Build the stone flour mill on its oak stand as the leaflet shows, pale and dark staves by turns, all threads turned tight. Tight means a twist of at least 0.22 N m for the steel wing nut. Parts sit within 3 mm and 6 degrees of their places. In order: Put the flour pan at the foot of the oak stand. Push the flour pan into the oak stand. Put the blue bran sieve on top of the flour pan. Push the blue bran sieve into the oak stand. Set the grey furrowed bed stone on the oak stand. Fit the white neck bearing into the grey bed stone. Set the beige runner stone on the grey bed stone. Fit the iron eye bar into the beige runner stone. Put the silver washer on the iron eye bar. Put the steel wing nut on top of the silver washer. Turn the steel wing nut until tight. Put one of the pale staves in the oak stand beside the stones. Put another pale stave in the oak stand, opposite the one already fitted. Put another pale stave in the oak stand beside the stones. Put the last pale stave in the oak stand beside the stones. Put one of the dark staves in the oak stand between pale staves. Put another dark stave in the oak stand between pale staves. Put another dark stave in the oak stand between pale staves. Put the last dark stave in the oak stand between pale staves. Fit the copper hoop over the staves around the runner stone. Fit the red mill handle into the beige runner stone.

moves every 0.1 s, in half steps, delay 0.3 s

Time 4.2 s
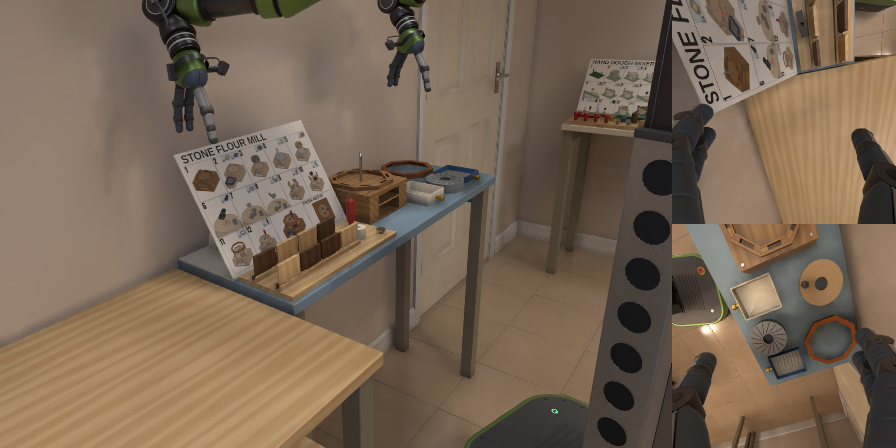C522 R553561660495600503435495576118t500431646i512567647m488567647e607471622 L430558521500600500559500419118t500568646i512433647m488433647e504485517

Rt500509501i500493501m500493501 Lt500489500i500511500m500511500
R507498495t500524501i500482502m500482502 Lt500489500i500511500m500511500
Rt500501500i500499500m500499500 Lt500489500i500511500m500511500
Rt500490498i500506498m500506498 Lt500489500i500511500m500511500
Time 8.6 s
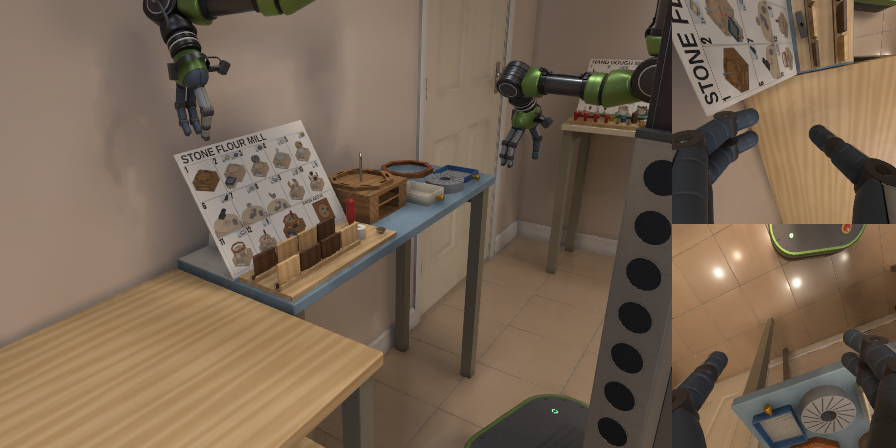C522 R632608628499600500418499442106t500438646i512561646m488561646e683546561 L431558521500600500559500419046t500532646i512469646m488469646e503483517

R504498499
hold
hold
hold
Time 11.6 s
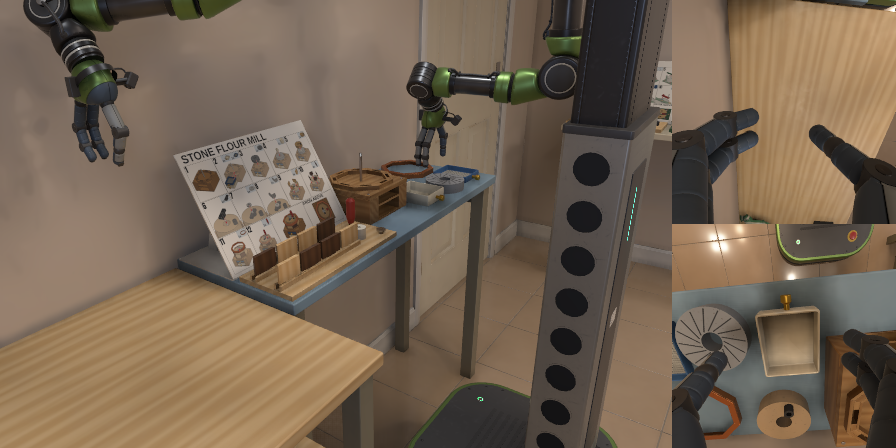C522 R568607635500600500439500421106t500438646i512561646m488561646e635546584 L402558477500600500579500439046t500532646i512469646m488469646e472483493

R506500501
hold
hold
R497530502
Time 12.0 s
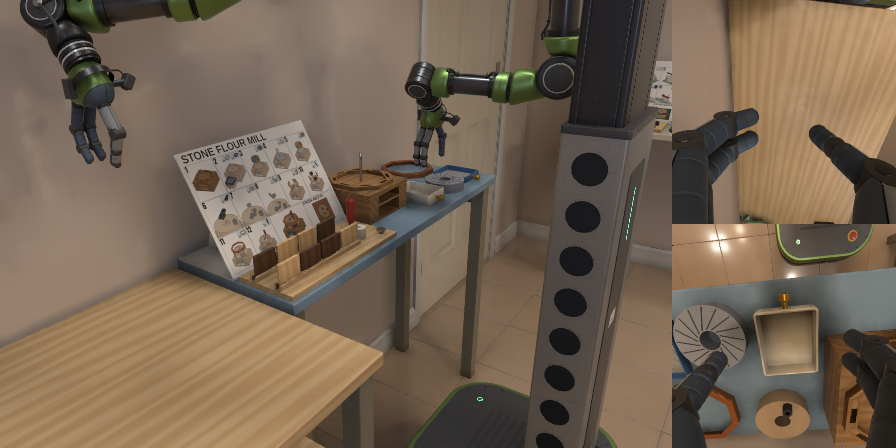C522 R568607635500600500439500421106t500438646i512561646m488561646e635546584 L401558476500600500579500439046t500532646i512469646m488469646e472483493

R494560502
R495582503
R497580502
R501556502
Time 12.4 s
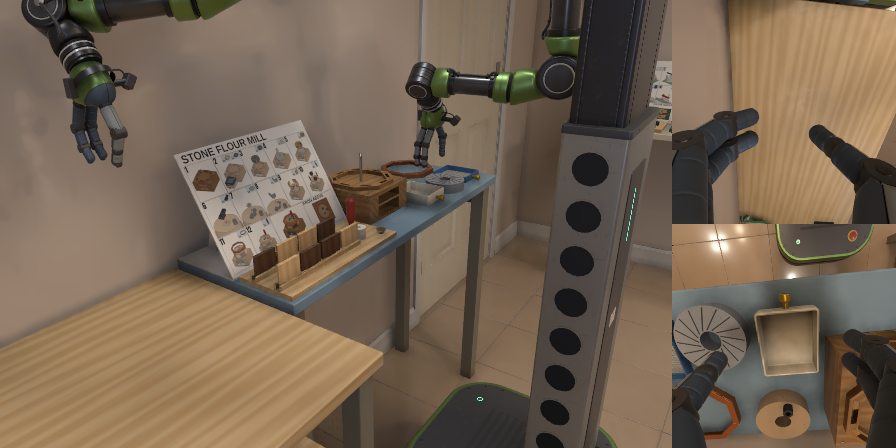C522 R567610636500600500439500421106t500438646i512561646m488561646e634546584 L401558477500600500579500439046t500532646i512469646m488469646e472483493

hold
hold
hold
R503500500
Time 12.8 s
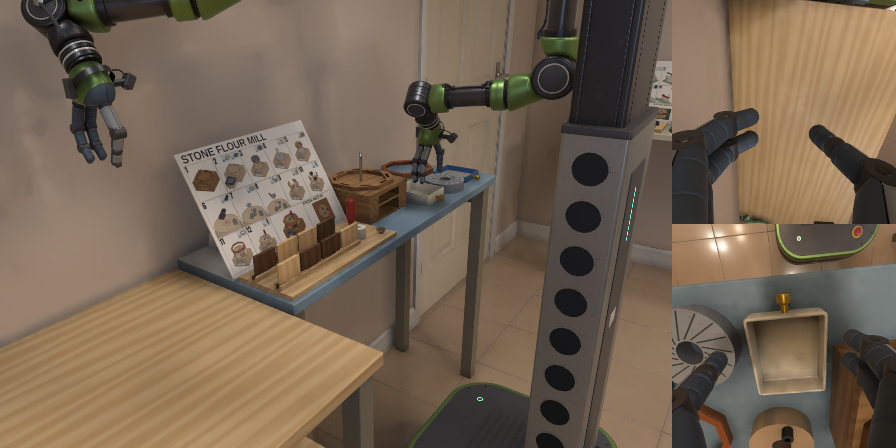C522 R566621636500600500439500421106t500438646i512561646m488561646e632546585 L401558477500600500579500439046t500532646i512469646m488469646e472483493

hold
R500508500
R497524500
R494538499
R496546501
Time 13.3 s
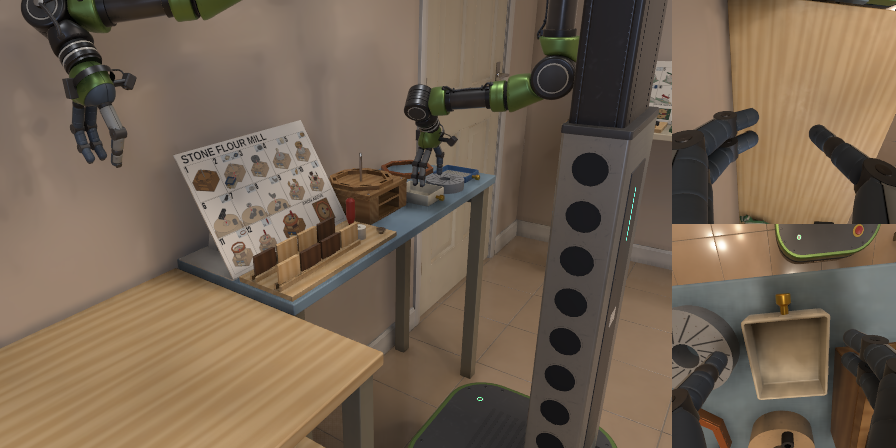C522 R566622636500600500439500421106t500438646i512561646m488561646e631546585 L401558477500600500579500439046t500532646i512469646m488469646e472483493

R497546500
R500544500
R502534499
hold
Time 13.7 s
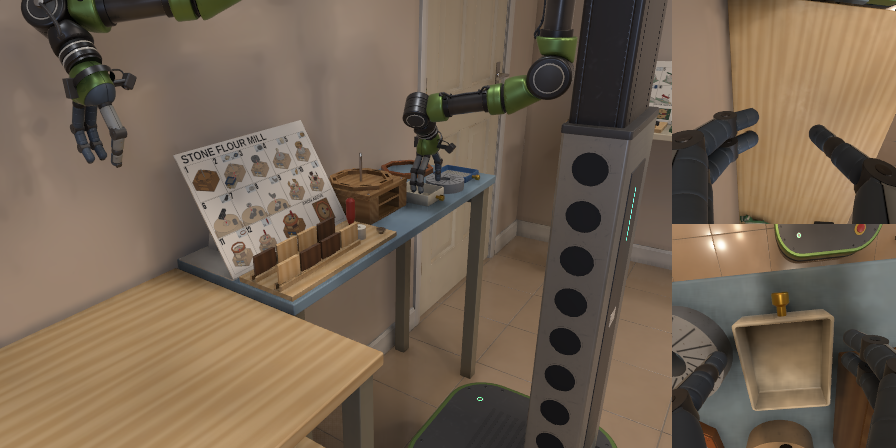C522 R565629636500600500439500421106t500438646i512561646m488561646e629547586 L401558477500600500579500439046t500532646i512469646m488469646e472483493

R504508499
R503502500
Rt500504500i500495500m500495500
hold
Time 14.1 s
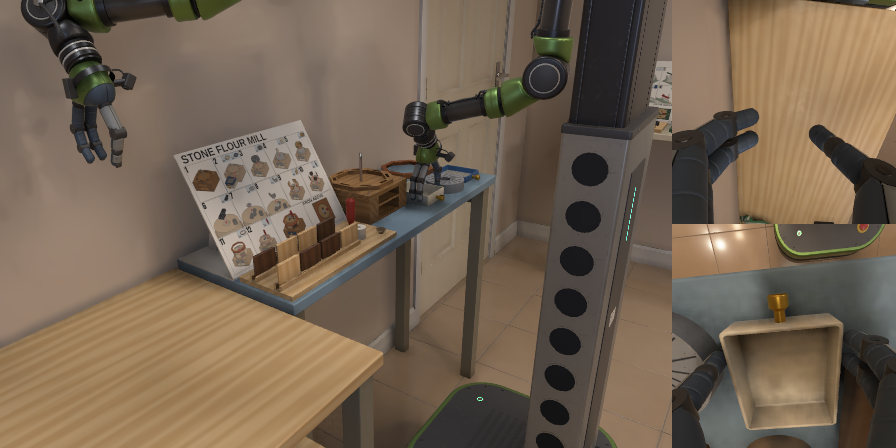C522 R565633636500600500439500421106t500438646i512561646m488561646e627547587 L401558477500600500579500439046t500532646i512469646m488469646e472483493

Rt500504500i500494500m500494500
Rt500504500i500494500m500494500
Rt500501500i500499500m500499500
Rt500513501i500491501m500491501
Rt500526500i500481501m500481501
Rt500535498i500473500m500473500
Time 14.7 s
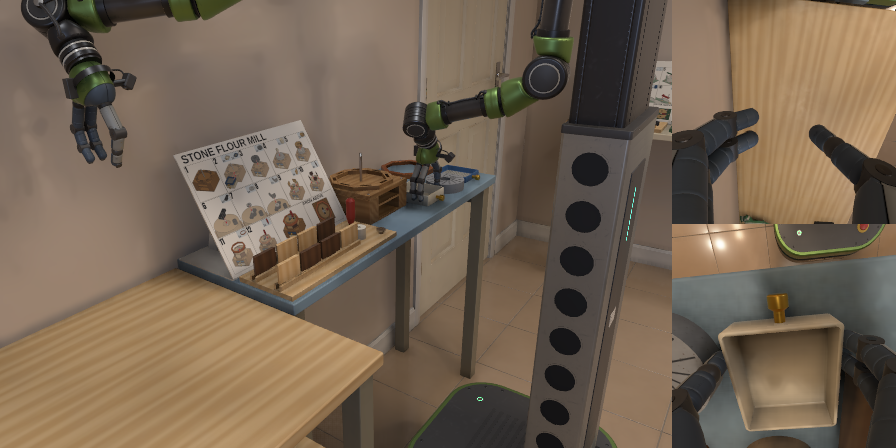C522 R565634636500600500439500421098t500441645i512556646m488556646e627547587 L401558477500600500579500439046t500532646i512469646m488469646e472483493

hold
Rt500535497i500471499m500471499
R506486498
R513464494
R534454476
R563464448
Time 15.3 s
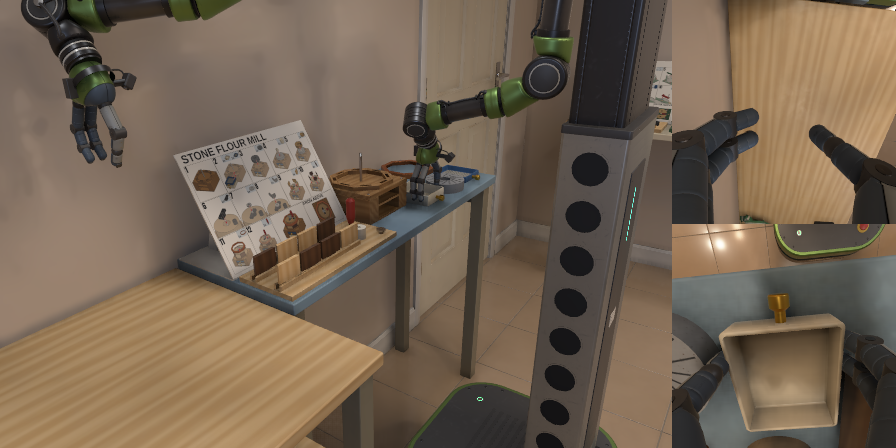C522 R565633636500600500439500421094t500444645i512556646m488556646e628547587 L401558477500600500579500439046t500532646i512469646m488469646e472483493

R580480416
R574494391
R547498373
R517502365
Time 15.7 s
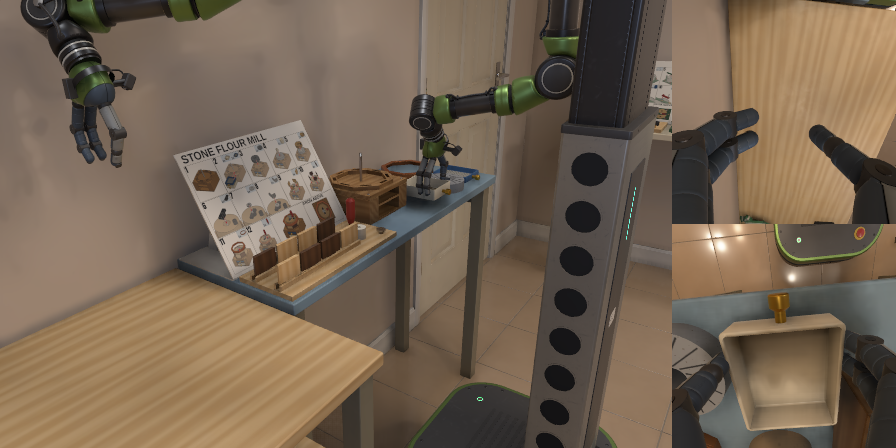C522 R573628629500600500439500421094t500444645i512556646m488556646e638546583 L401558477500600500579500439046t500532646i512469646m488469646e472483493

R484504364
R456506369
R426506388
R400504414
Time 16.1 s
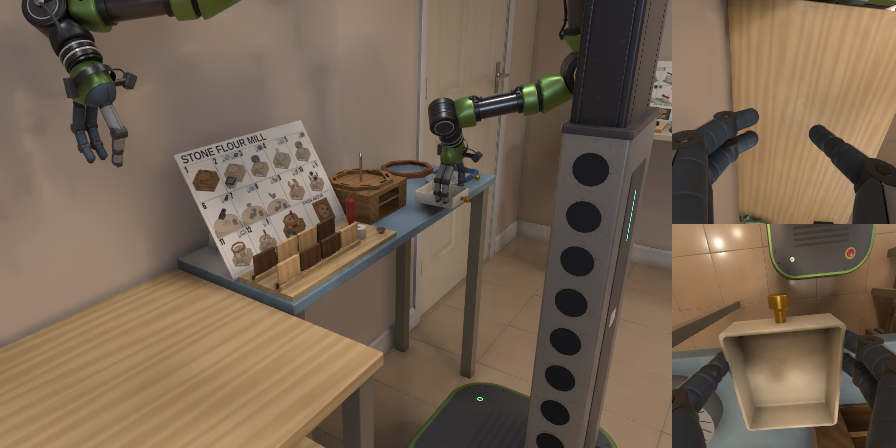C522 R578628608500600501439501421094t500444645i512556646m488556646e648544585 L402558476500600500579500439046t500532646i512469646m488469646e472483493

R391508447
R402518479
R432520497
R463514504
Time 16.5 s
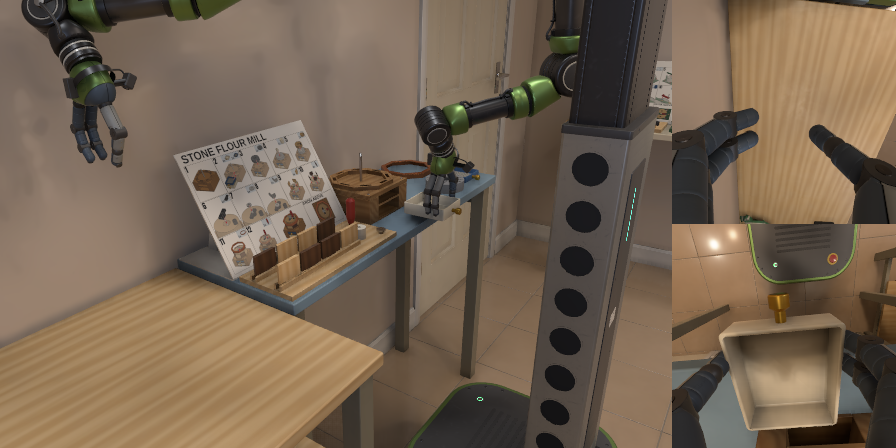C522 R564629592500600501439501421094t500444645i512556646m488556646e635546588 L401558477500600500579500439046t500532646i512469646m488469646e472483493

hold
hold
hold
hold
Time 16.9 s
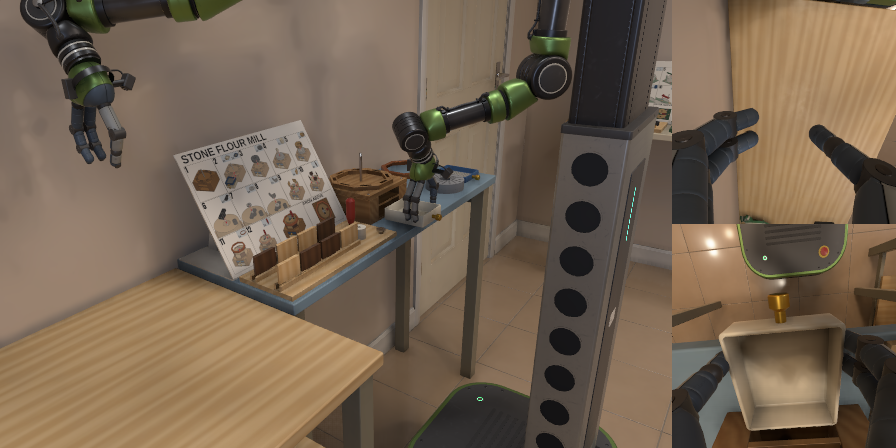C522 R555632592500600500439500421094t500444645i512556646m488556646e625547587 L401558477500600500579500439046t500532646i512469646m488469646e472483493

R495500506501498502500
R488502514502498503500
R481500518
R478500521
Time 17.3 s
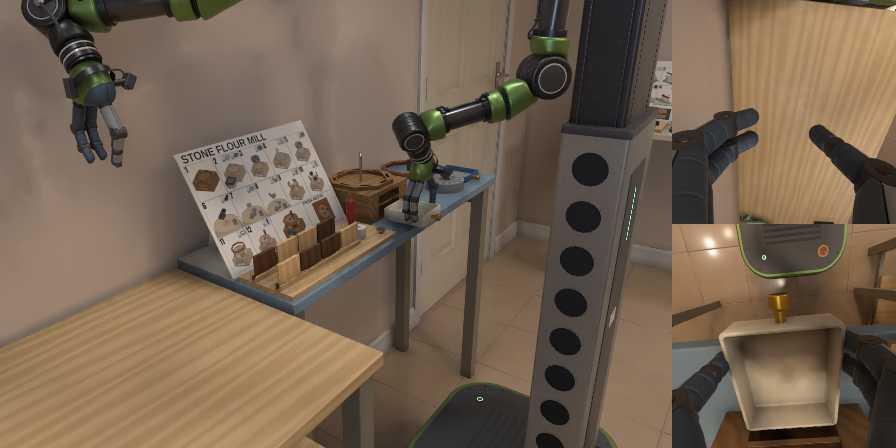C522 R555632592500600500439500421094t500444645i512556646m488556646e625547586 L401558477500600500579500439046t500532646i512469646m488469646e472483493

R471498525
R463498531
R458498535
R454498535
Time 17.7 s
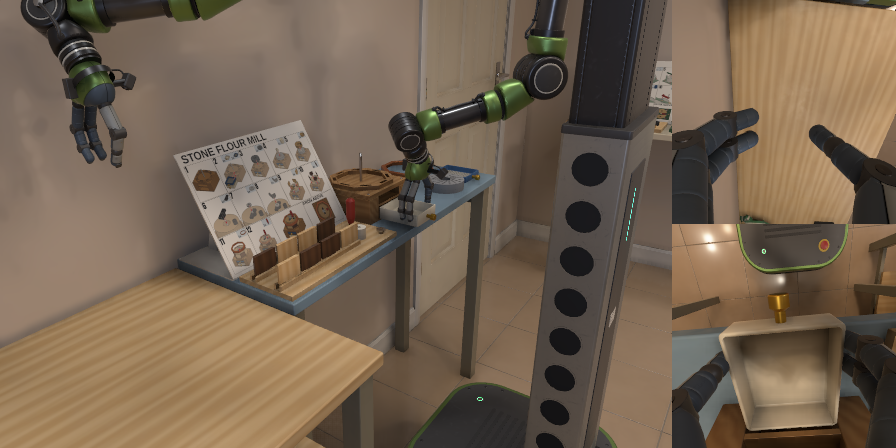C522 R551632595499600501440500420094t500444645i512556646m488556646e622546586 L401558477500600500579500439046t500532646i512469646m488469646e472483493

R455498537
R458498535
R473498524
R486498512
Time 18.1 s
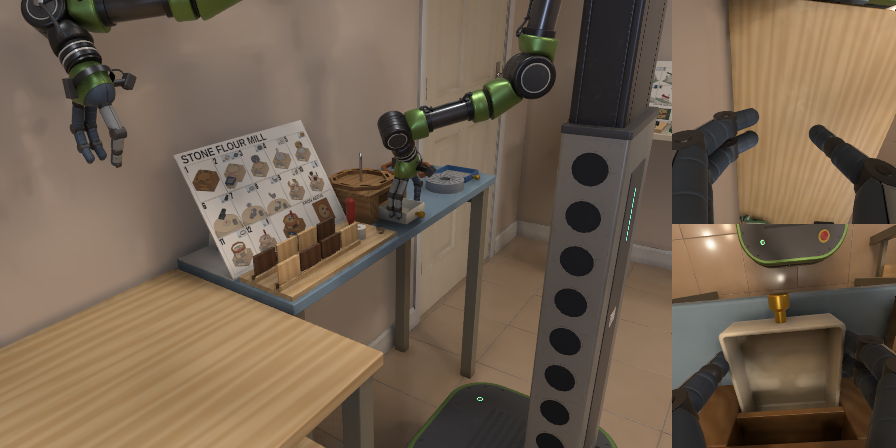C522 R543632601499600501440500420094t500444645i512556646m488556646e614546587 L401558477500600500579500439046t500532646i512469646m488469646e472483493

hold
hold
R503498500
hold
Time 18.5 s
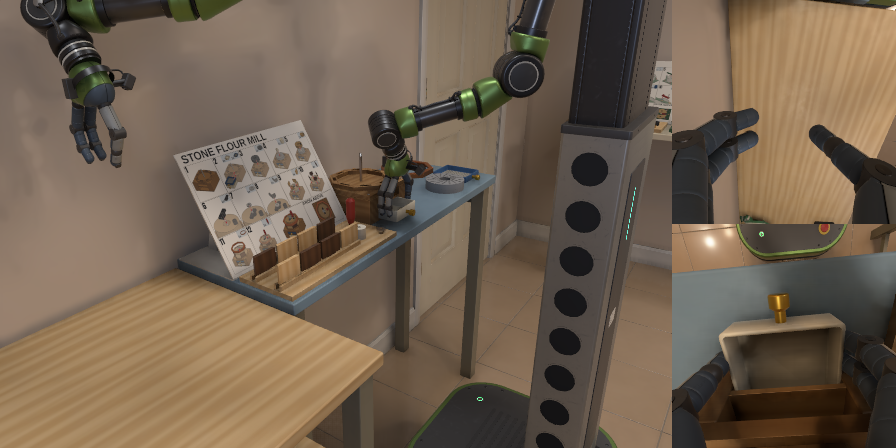C522 R539632604499600501440500420094t500444645i512556646m488556646e610545587 L401558477500600500579500439046t500532646i512469646m488469646e472483493

R503500500t500518501i500485501m500485501
Rt500499500i500500501m500500501
R506500498t500499500i500501500m500501500
R511498495t500498500i500502500m500502500
R528498480t500497500i500503500m500503500
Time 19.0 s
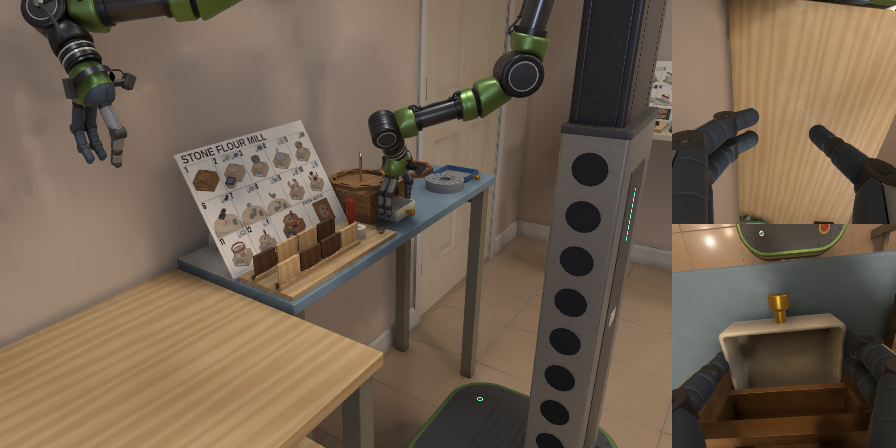C522 R539632604499600501440500420095t500444645i512556646m488556646e610545587 L401558477500600500579500439046t500532646i512469646m488469646e472483493

R554498462t500492500i500507500m500507500
R572500449502500503500i500506500m500506500
R581506448508500511500t500496500i500503500m500503500
R575508471513500518500
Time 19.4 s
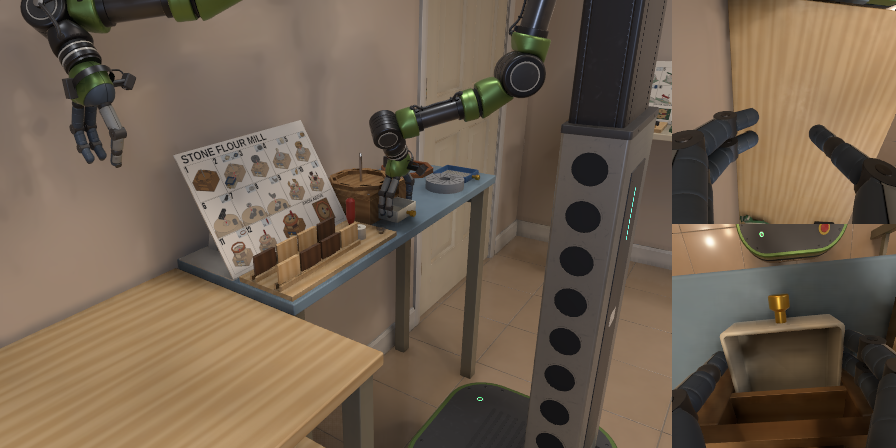C522 R541632602499600501440500420102t500440645i512560647m488560647e614545587 L401558477500600500579500439046t500532646i512469646m488469646e472483493

R569506507515500521500t500501500
R545502536513500518500
R514500547508500511500
R478500548
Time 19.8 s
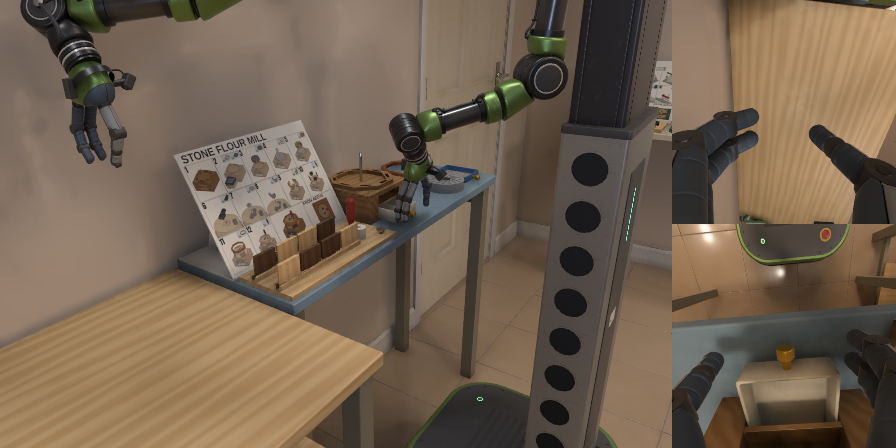C522 R553633595493600506440500420112t500434645i512564647m488564647e629547587 L401558476500600500579500439046t500532646i512469646m488469646e472483493

R455500547
R445500547
R444498545
R452498539
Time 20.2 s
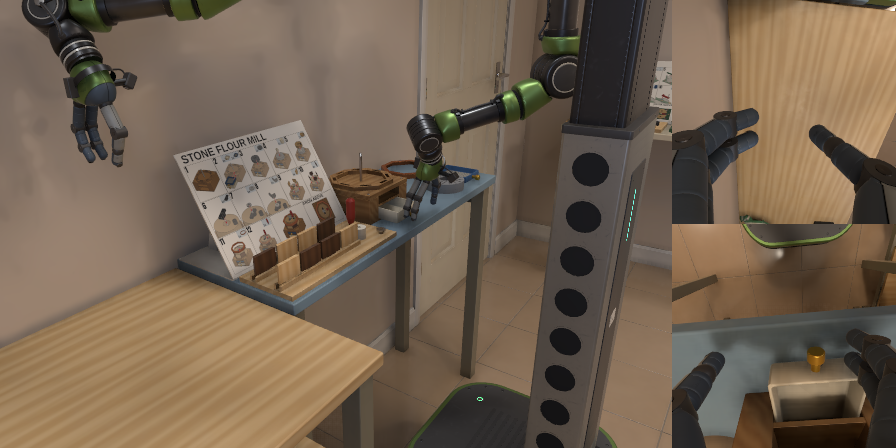C522 R555633603486599510440500420112t500435645i512564647m488564647e631547587 L402558477500600500579500439046t500532646i512469646m488469646e472483493

R462498532
R473498524
hold
hold
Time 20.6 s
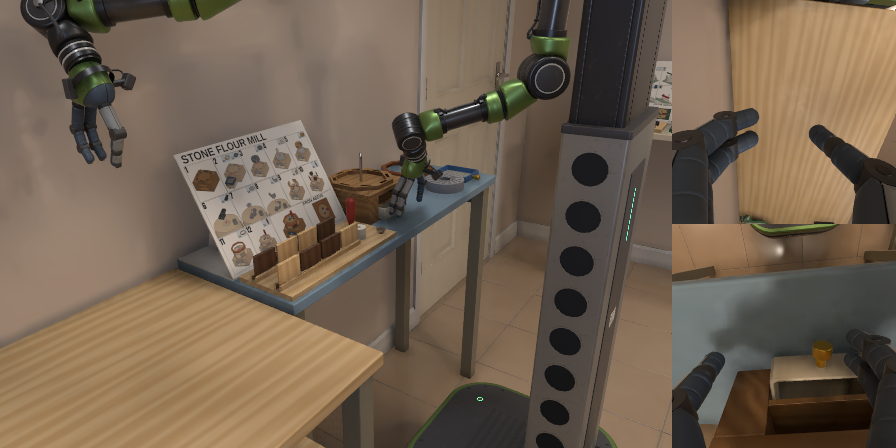C522 R545633610486599510440500420112t500435645i512564647m488564647e623546587 L401558476500600500579500439046t500532646i512469646m488469646e472483493

hold
hold
R516482488
R533464481
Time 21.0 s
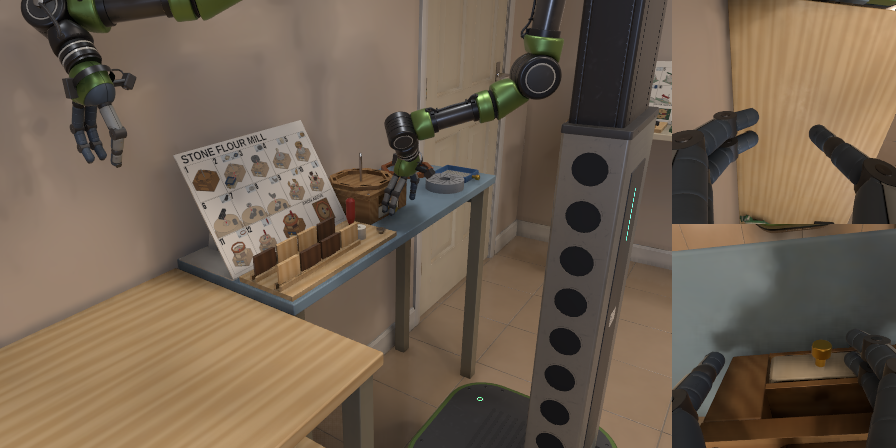C522 R543633612486599510440500420112t500435645i512564647m488564647e620546587 L401558477500600500579500439046t500532646i512469646m488469646e472483493

R555442495499502498500
R571434523
R587448563498502497500
R599470591497502495500
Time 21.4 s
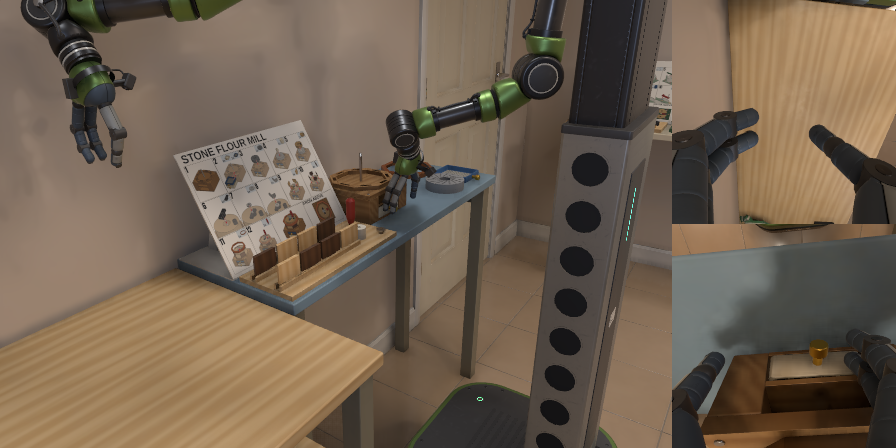C522 R545630610486598511440500420111t500435645i512564647m488564647e626547587 L401558477500600500579500439046t500532646i512469646m488469646e472483493

R604490612495502493500
R603498621495500493500
R597500630495500493500
R592502633495500493500
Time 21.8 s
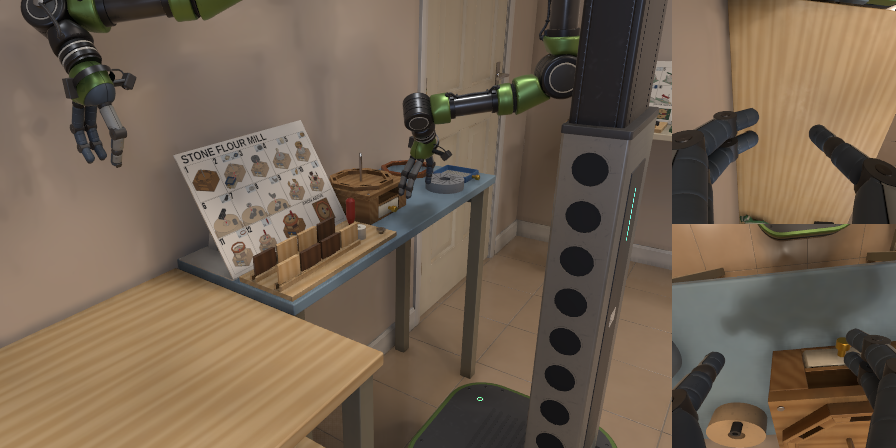C522 R559622620488599509439500421111t500435645i512564647m488564647e638546584 L401558476500600500579500439046t500532646i512469646m488469646e472483493

R582502640497502492500
R575502643497502492500
R565502650497502492500
R557502653497502492500
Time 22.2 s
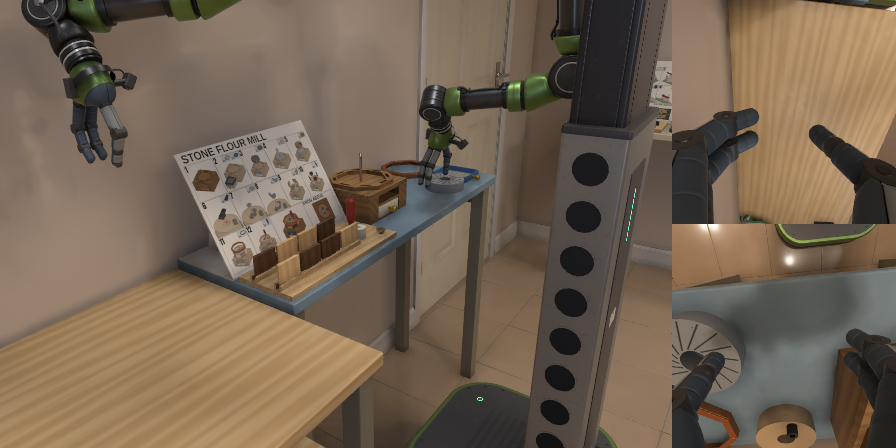C522 R574622641492600505439499421111t500435645i512564647m488564647e639546579 L401558477500600500579500439046t500532646i512469646m488469646e472483493

R548500657
R542500659498500494500
R536502658498500494500
R533506650497500492500
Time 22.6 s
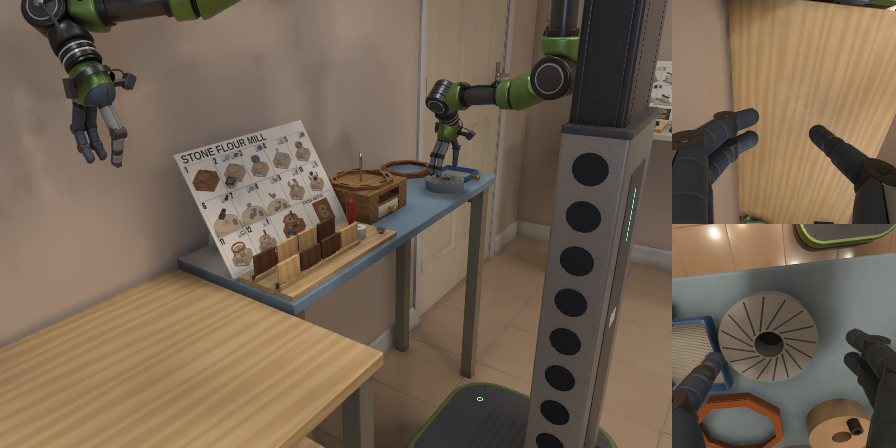C522 R584623664496600502438499421111t500435645i512564647m488564647e628547586 L401558477500600500579500439046t500532646i512469646m488469646e472483493

R525520617
R518532578
R509530537
R506518515
